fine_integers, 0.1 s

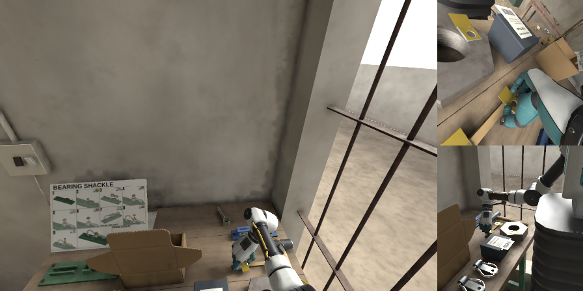R 447 -235 7, -1 0 -100, -19 98 0, 19, tips 17 20 106, 18 65 108, 6 44 74, -10 40 66, -21 39 59. Base. Camera 79 -29 789, 85 -24 -47, -27 -96 0
44660,-23513,702,3048,-31182,-62,1942,1652,1987,10590,1759,6487,10754,631,4371,7402,-1004,4042,6585,-2131,3868,5936,0,0,0

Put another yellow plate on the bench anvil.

44673,-23483,531,3046,-31187,-72,1357,1657,2524,10588,1779,6369,10656,631,4371,7102,-1004,4042,6285,-2031,3868,5636,-9,9,1
